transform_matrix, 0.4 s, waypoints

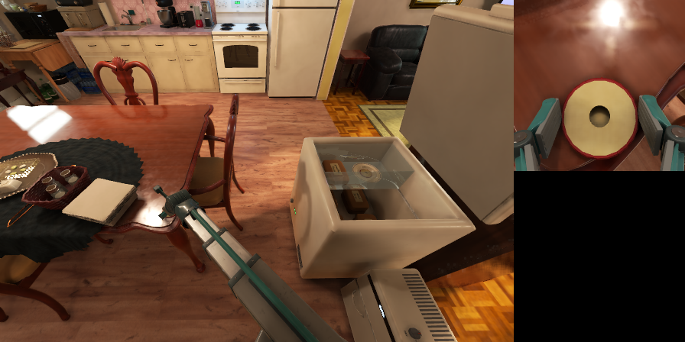R 192 794 162, -1 63 -78, 100 1 0, 71. Base. Camera 22 213 907, 58 36 -73, 54 -84 0
matrix: -0.010 1.000 -0.008 0.192 0.779 0.012 0.627 0.794 0.627 0.000 -0.779 0.162; gripper: 0.071
base: 0.000 0.000 0.000

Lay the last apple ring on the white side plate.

matrix: -0.010 1.000 -0.007 0.197 0.779 0.012 0.626 0.789 0.626 0.001 -0.779 0.173; gripper: 0.068
